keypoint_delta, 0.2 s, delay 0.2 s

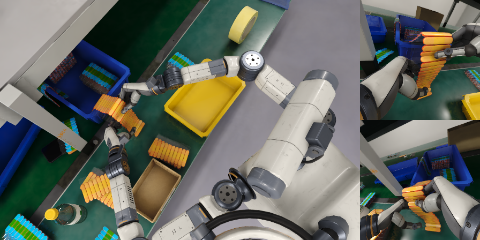R -212 821 351, -51 58 -64, -79 0 62, 0, tips 15 41 124, 21 52 126, 5 54 125, -13 47 121, -27 49 109. L -211 912 322, 40 64 66, 86 0 -51, 42, tips 15 -18 124, 21 -75 125, 4 -75 125, -12 -76 122, -27 -78 109. Camera 1796, -1 94 35, 100 1 0

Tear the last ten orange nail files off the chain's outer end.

R500500500t506528486i499480491m500491496r500500500l499500500 L500500500492500504508500495t500495500i500504500m500504500r500505500l500504500
